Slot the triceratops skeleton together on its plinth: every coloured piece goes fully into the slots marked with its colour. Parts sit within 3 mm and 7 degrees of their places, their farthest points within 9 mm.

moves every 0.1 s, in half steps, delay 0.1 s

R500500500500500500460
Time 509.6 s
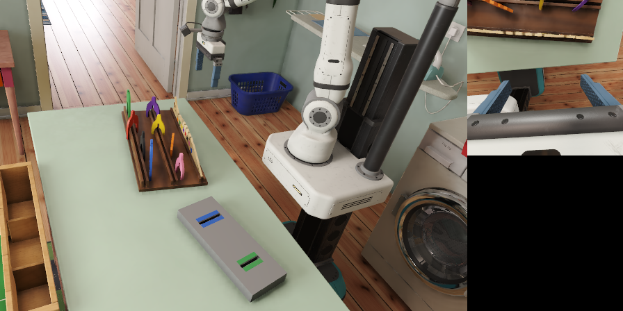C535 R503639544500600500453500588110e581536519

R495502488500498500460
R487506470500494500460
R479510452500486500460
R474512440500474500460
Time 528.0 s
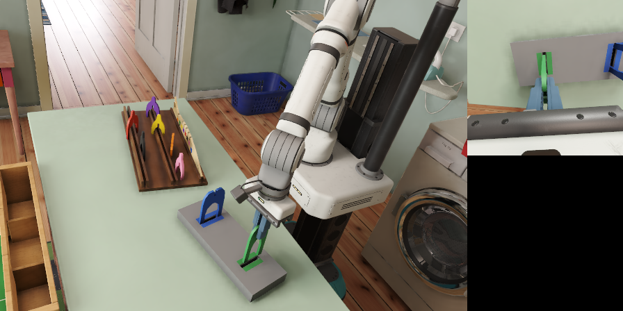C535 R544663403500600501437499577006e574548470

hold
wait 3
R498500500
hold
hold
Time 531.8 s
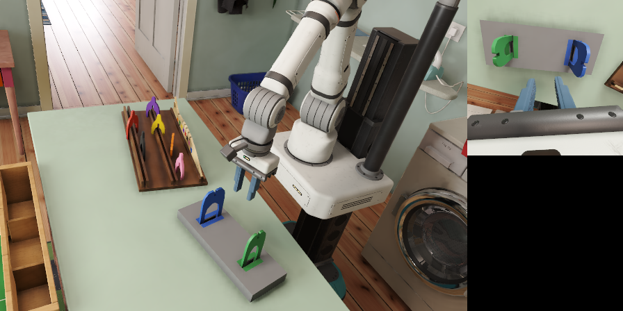C535 R534654428500600500421500561030e576540488

R455516606500466500500
R455518606500466500500
R455518608501466502500
R455518608501466502500
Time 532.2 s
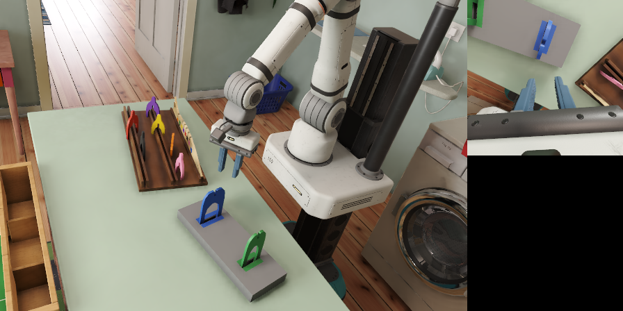C535 R524657450501600499409501541030e576538498

R453518606502466500500
R453518608502466500500
R453518608502466500500
R455518608501466502500
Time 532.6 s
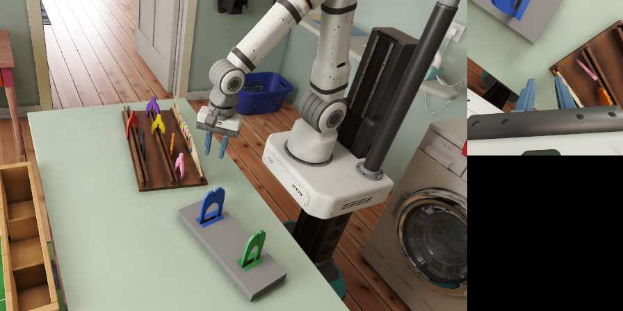C535 R515661473501600499401501517030e575538504

R453518608501466502500
R453518608502466500500
R453518608502466500500
R453518608502466500500
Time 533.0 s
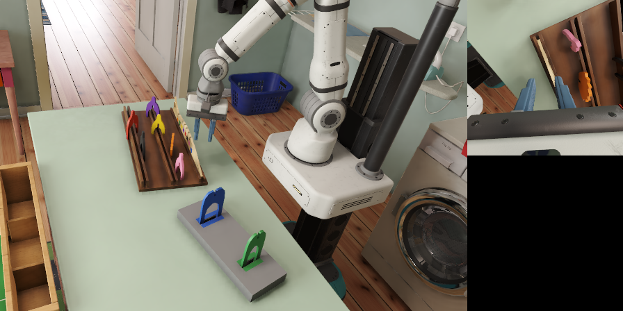C535 R506664495501600499400501493030e570538509

R453518608502468500500
R454520604502472500500
R458524595502476500500
R468528570502486500500
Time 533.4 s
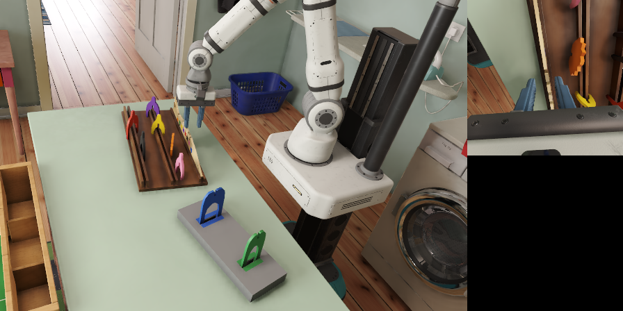C535 R497668517501600499404501471030e561541515

R481530545501494502500
R489520520501498502500
hold
hold
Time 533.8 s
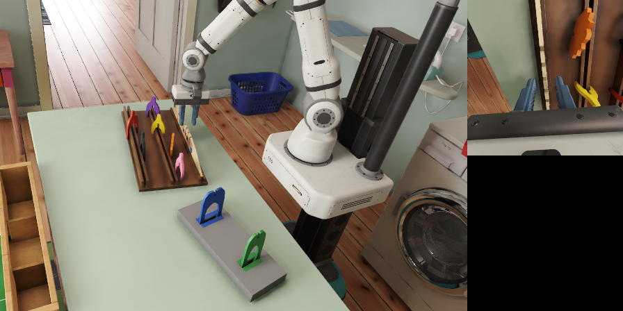C535 R493673525500600500406500466030e554544519

R500500500
R500504500
R502522500
R502542500
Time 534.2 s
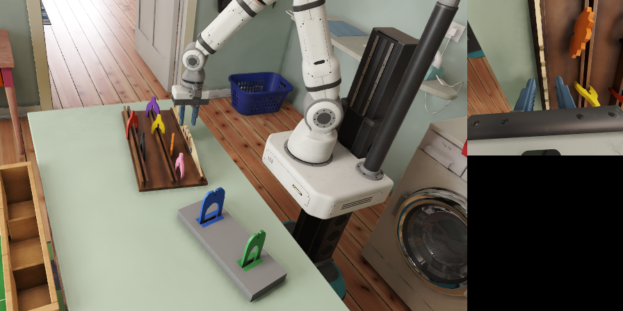C535 R493674525500600500406500467030e553544519

R500552500
R500548500
R500530500
hold
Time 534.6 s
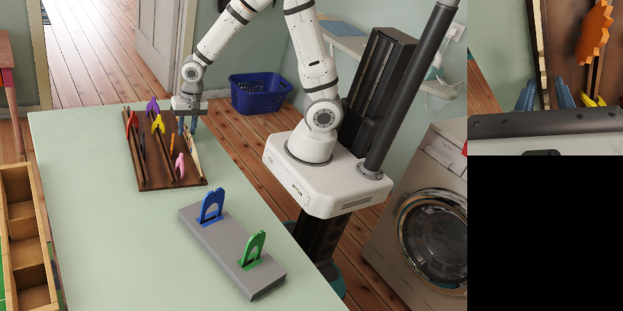C535 R493684525500600500406500467030e546547520

hold
R500498500500500500470
hold
hold
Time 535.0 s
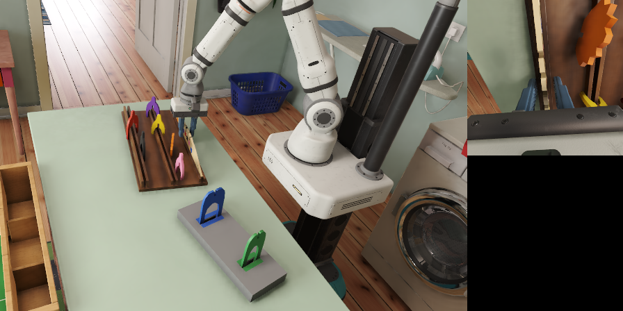C535 R493684525500600500406500467022e545548520

hold
hold
hold
R500496500
R500472500
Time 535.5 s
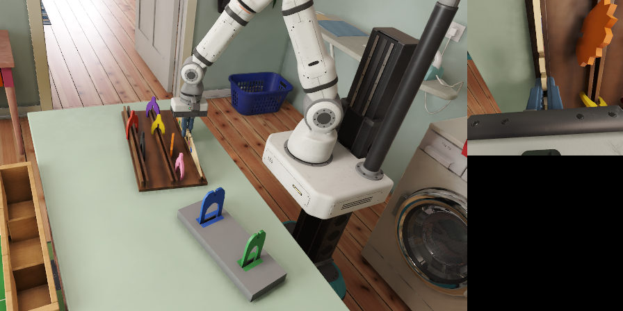C535 R493684525500600500406500467006e545548520

R500442498
R504414491500508500500
R507406481500520500500
R512420470500530500500
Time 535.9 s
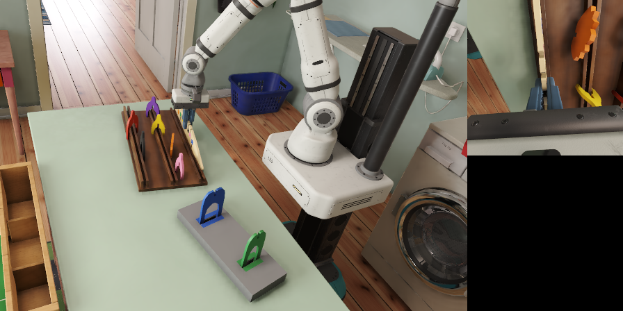C535 R494674524500600500405500469006e553544519

R515444463500536498500
R516460461500538498500
R515468458500538500500
R517474455498538500500
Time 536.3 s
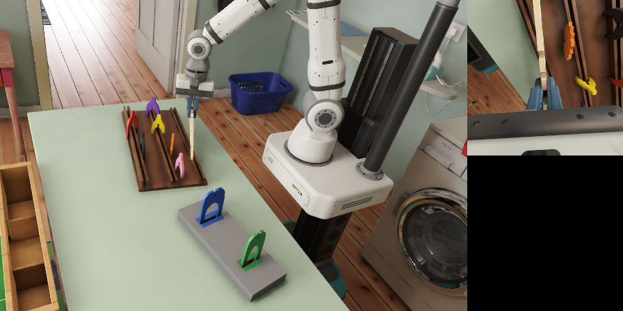C535 R496660517500600501400501493006e565539515

R518478453498538500500
R516480452500540500500
R516482452500540500500
R518486451498538500500
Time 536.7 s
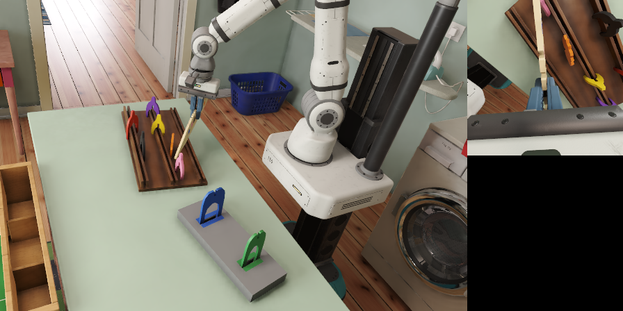C535 R500655507500600500402500521006e571538513

R518488451498538500500
R519488449500538500500
R519490449500538500500
R519492449498540500500
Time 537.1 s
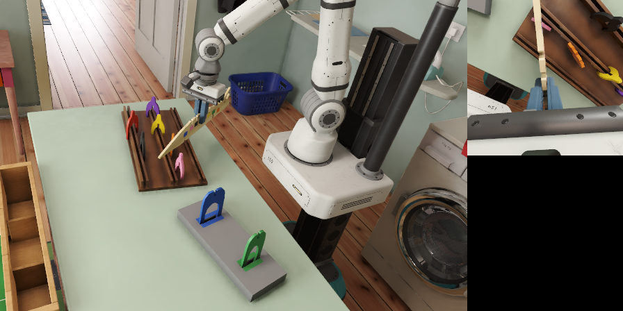C535 R503653497500600500412500547006e575537511

R518492451498540500500
R518494451500538500500
R519494449500538500500
R519494449498540500500
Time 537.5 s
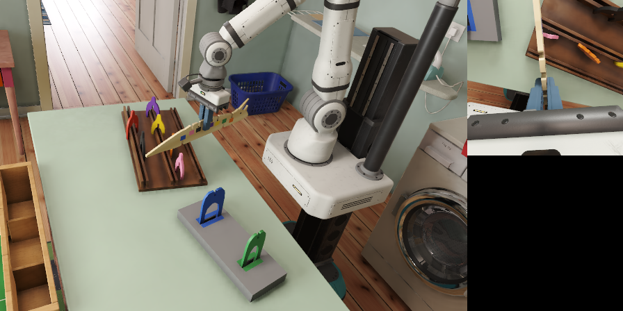C535 R507651487500600500429500570006e578536510

R517494449498540500500
R519494449499538498500
R519494449500538498500
R519494449500538500500
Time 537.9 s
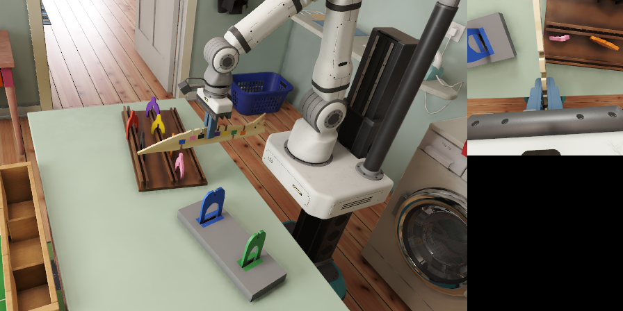C535 R511650476501600500451500587006e579536508

R517494449500540500500
R519494449498540500500
R518494451498538500500
R518494451498538500500
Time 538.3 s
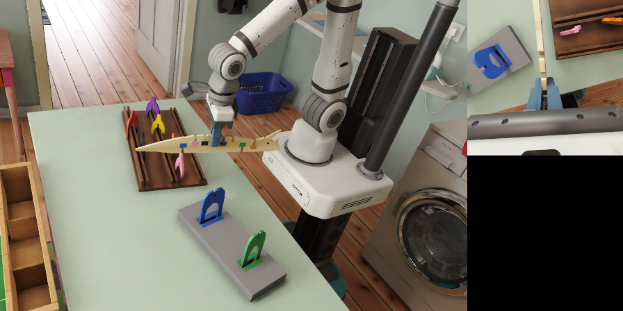C535 R515649465501600500478500598006e579537505

R519494449500538500500
R519494449500538500500
R519494449500540500500
R519494449498540500500
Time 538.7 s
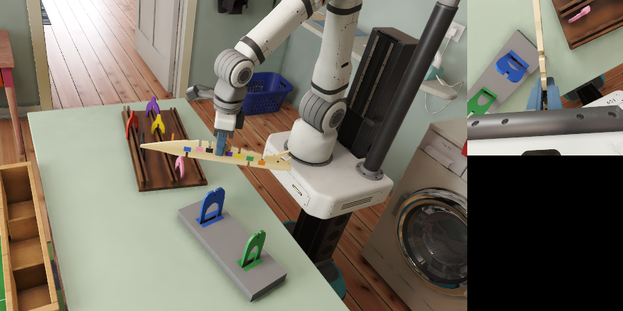C535 R519648454500600500506500600006e579537503

R517496449498538500500
R519496449500538500500
R519494449500540500500
R519496449500540500500
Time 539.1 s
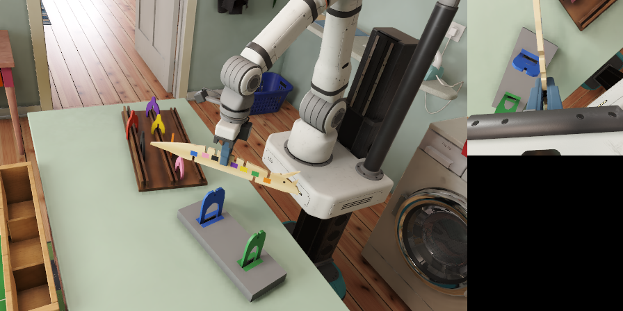C535 R522647444500600500534500594006e578538499

R518496451499538498500
R519500449499538498500
R519500447500538500500
R523508442500536500500
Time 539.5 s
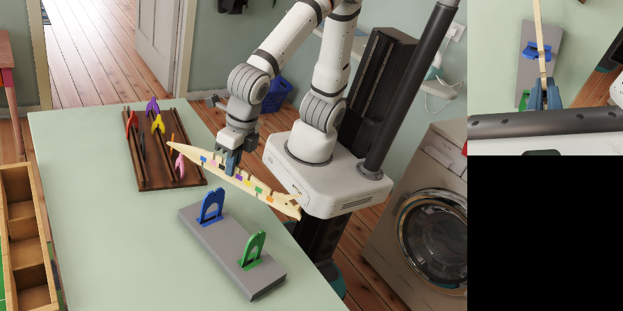C535 R526646433501600500559500581006e577539494

R524512438500534500500
R519522449498524500500
R511528466498512500500
R504518484
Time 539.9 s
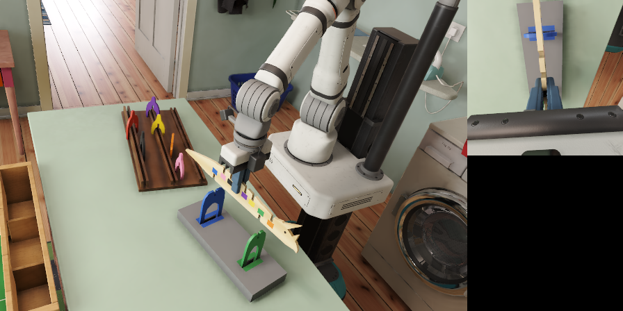C535 R531649421501600500576499565006e575541486

R501506496
hold
hold
R500512500
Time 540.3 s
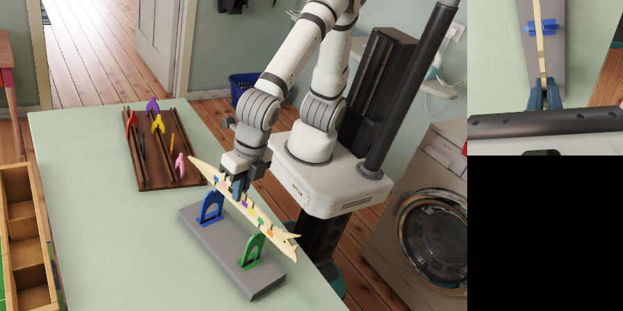C535 R531652419501600500577500564006e574542484

R502522499
R502528499
R500526500
R500522500
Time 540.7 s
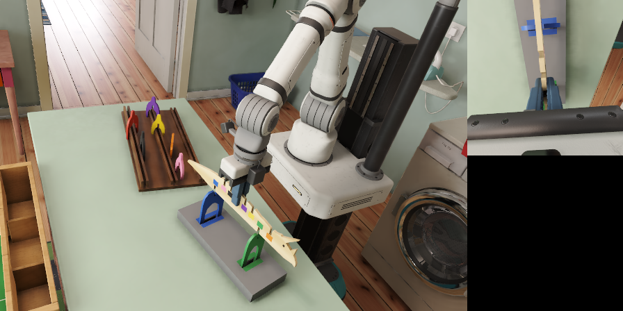C535 R531656419501600500577500564006e573543483

R500522500
R500522500
R500518500
R500518500
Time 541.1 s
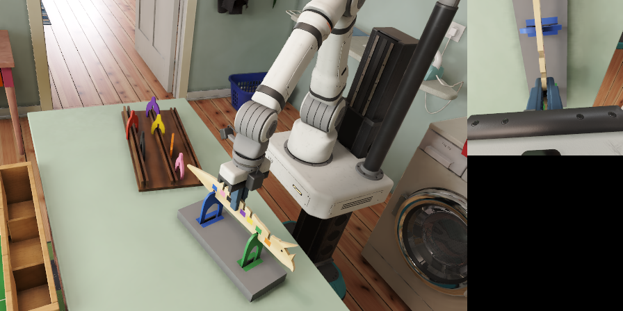C535 R531659419501600500577500564006e572544481

R500524502
R499530504499500498500
R499536504
R500538502
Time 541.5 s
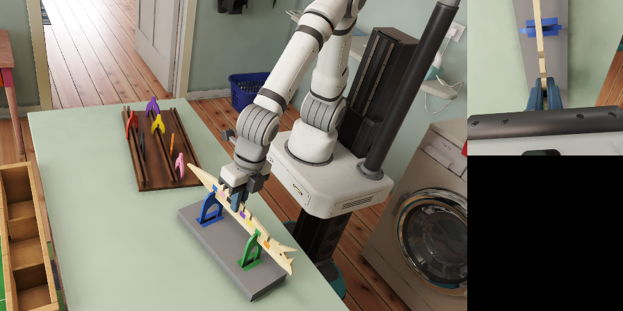C535 R531660419499600501577500564006e572544480

R500544502
hold
hold
R500542502498500500500
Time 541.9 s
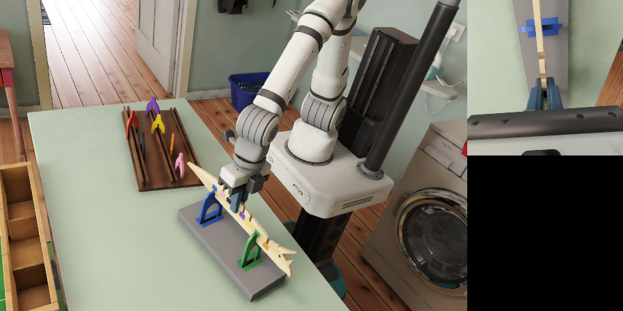C535 R531660419499600500577501564006e571544479

R500542502496500501500
R500542502501500496500
R498542501507500489500
R498542501504500491500
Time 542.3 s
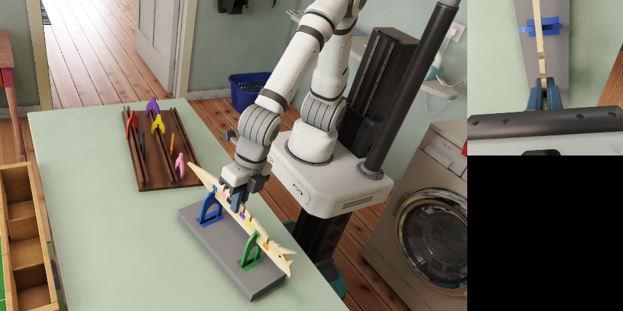C535 R532661419498600499577502564006e572544480

R499542504499500498500
hold
R499542504499500498500
hold
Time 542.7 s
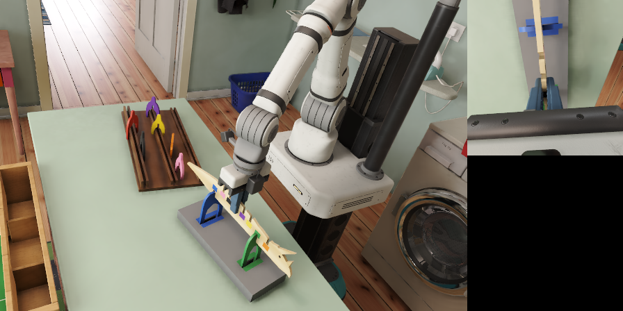C535 R532661419499600500577500564006e571544479

hold
R500528502500500498500
R500514502
R500504500502500500500
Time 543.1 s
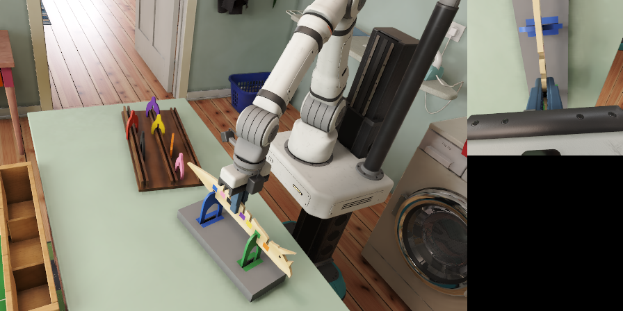C535 R532661418499600500577500564006e571544480

R500498500
R500496498
R503496497502500500500
hold
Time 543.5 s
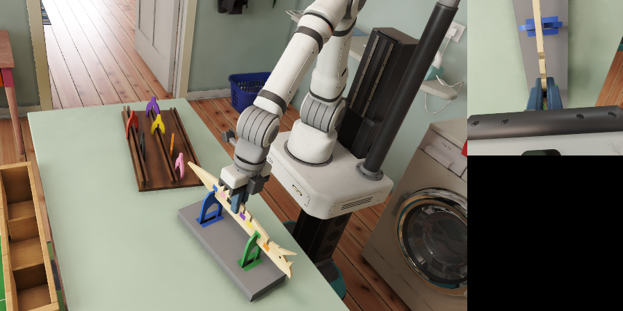C535 R532660418499600501577500564006e572544480

hold
hold
R500500500
R500502498497500497500
hold
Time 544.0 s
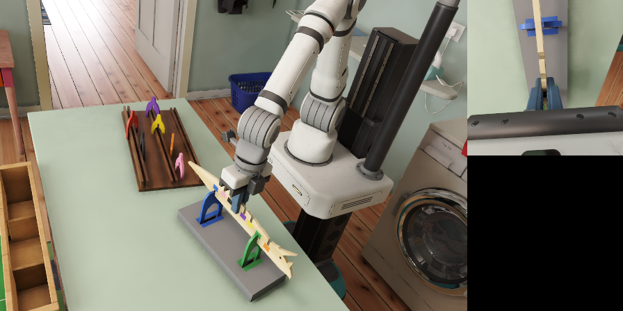C535 R532660418499600502577500564006e572544479

R502504499495500497500
R502506499
R502506499495500495500
R500508498495500495500
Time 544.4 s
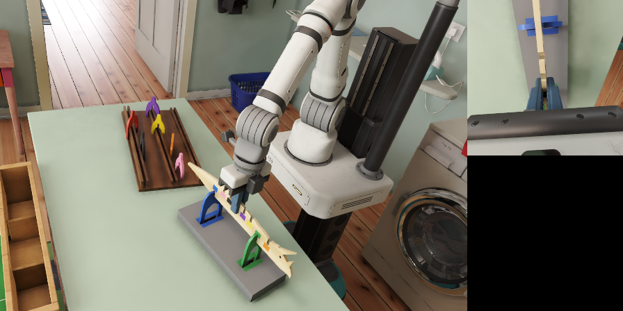C535 R532661418500600500577500564006e572544480

R501510496493500494500
R503512497
R500512498495500497500
hold
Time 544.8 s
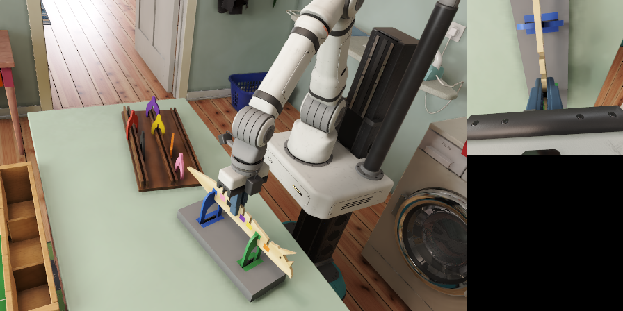C535 R532662418502600497577500563006e571544480

hold
hold
R500506502
R497508503
R497512505499500498500
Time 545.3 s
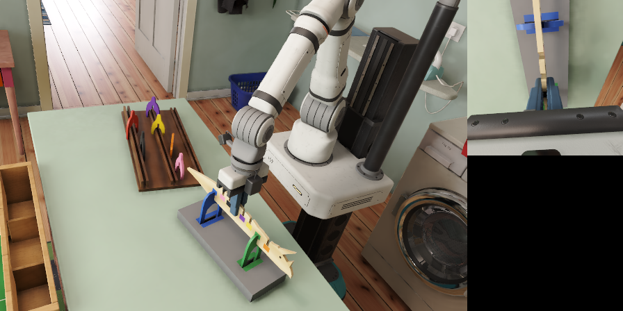C535 R532662418503600496577500563006e570544480

R497516505
R497520505
R499522504
hold
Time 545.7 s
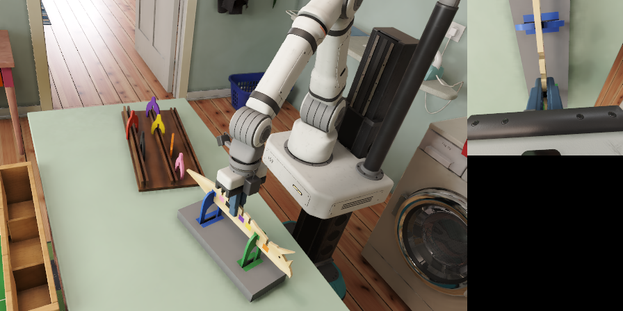C535 R531663419504600495577500563006e570545480

hold
R500512502
R500502502500500500510
R500500502500500500509
hold
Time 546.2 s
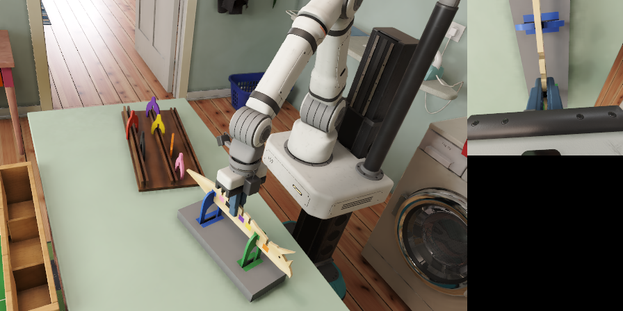C535 R531663419504600495577500563006e570545480

R500500500
R500494500500500500515
R500466500
R497436503
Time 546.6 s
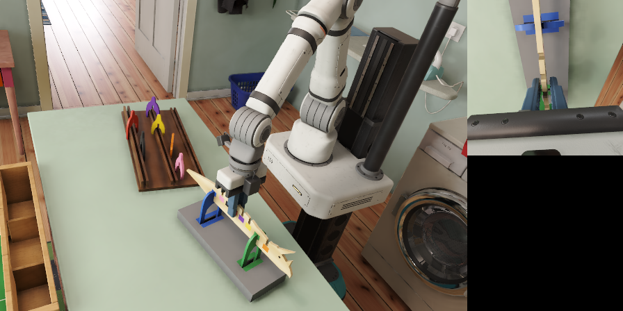C535 R531663419504600496577500563015e570544480

R487426526500502500500
R473436549500506500500
R459464572502514500500
R452490587502518500500
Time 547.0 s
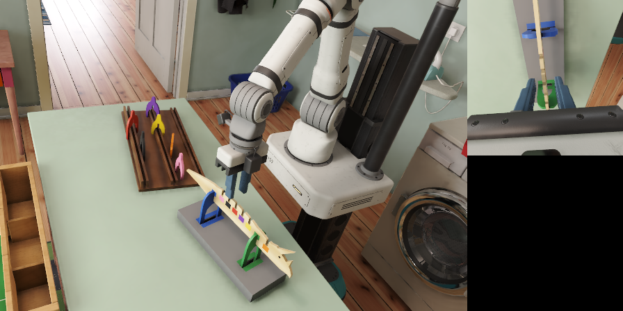C535 R529650424504600495579500562030e574541489

R448510594502520500500
R447516596502522500500
R448520594504522501500
R448522594504522501500
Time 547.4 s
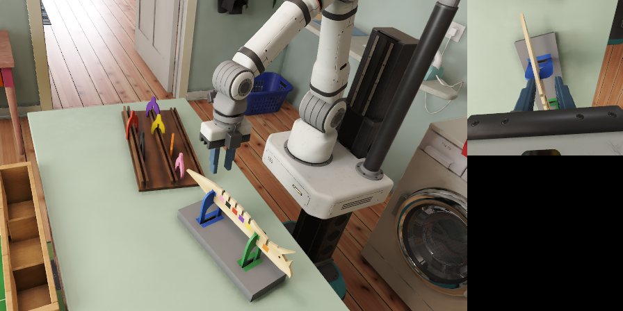C535 R518650442503600495587500550030e574539497

R448524594504522501500
R448526594504522501500
R448524594504520501500
R448524594502520500500
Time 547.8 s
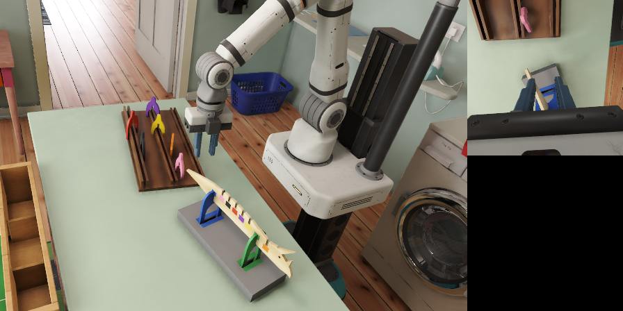C535 R508655462502600497593499536030e570539501

R448524594502522500500
R448524594503522503500
R446524594503522503500
R448524594504520501500
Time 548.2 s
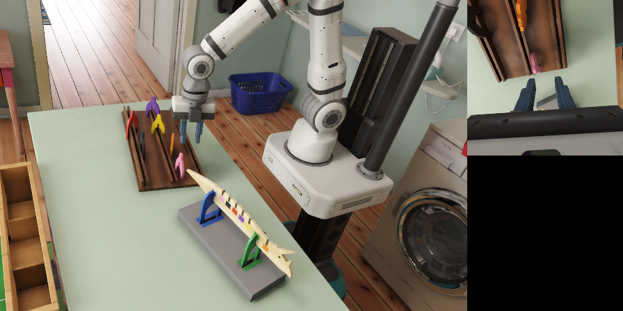C535 R497659482502600498598499521030e564540505

R449528588504518501500
R454530579503516503500
R467532558501510502500
R481528536
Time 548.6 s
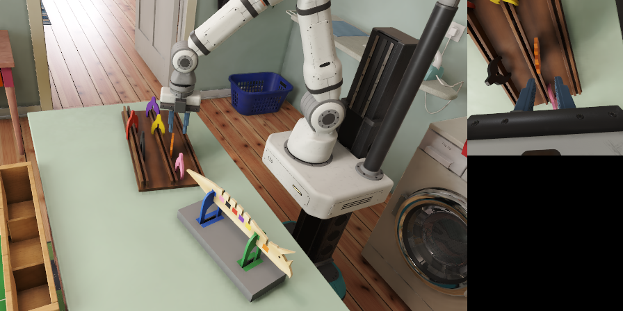C535 R487665500501600499600499507030e555543510

R492518515
hold
R500500500
hold
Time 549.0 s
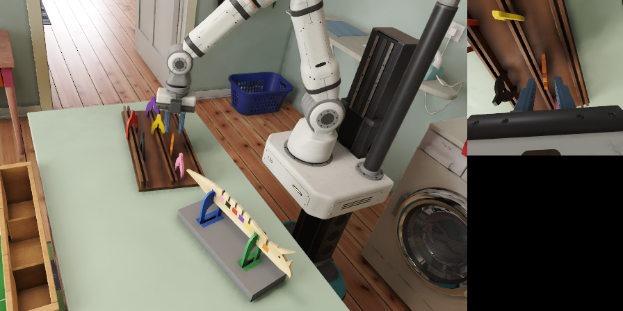C535 R484669505500600499600500506030e551545511

R500504500
R500520500
R499538498
R499548498
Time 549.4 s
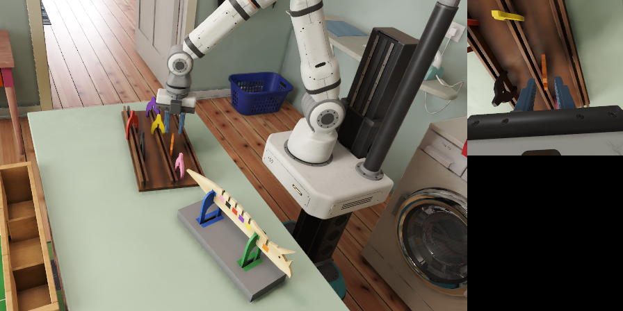C535 R484670505500600499600500506030e550545511

R500544500
R500526500
R500510500
R500500500
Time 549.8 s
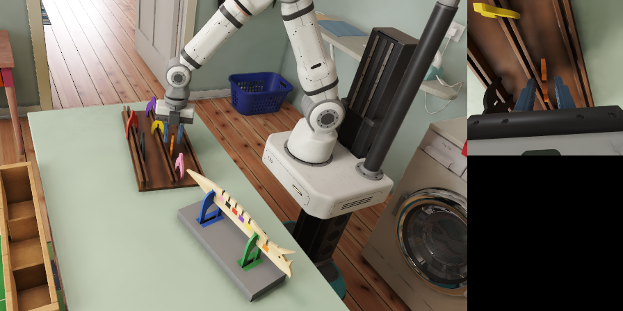C535 R484679505500600499600500506030e544549510

R502498500500500500470
hold
R500500500
hold
